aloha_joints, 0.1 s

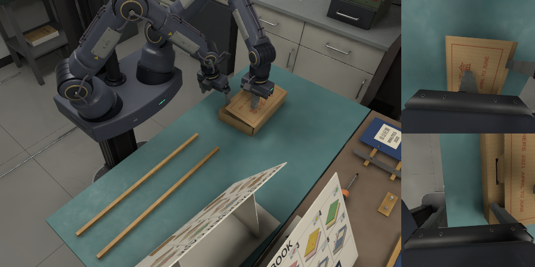R joints -57 57 -7 92 1 36 139, 337 206 62, 2 22 -98, 100 5 4, 110. L joints 12 36 12 96 -35 54 -66, 489 248 75, 0 0 -100, -100 -6 0, 0. Torso joints 537. Base. Camera 935 -561 902, -45 51 -74, 75 66 0
[0.207, 0.620, 0.217, 1.679, -0.609, 0.937, -1.158, 0.00, -1.001, 0.998, -0.125, 1.611, 0.010, 0.628, 2.432, 1.00, 0.537, 0.000, 0.000, 0.000]

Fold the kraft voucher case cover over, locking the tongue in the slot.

[0.209, 0.629, 0.214, 1.683, -0.614, 0.923, -1.154, 0.00, -0.980, 1.012, -0.111, 1.599, 0.018, 0.640, 2.417, 1.00, 0.537, 0.000, 0.000, 0.000]
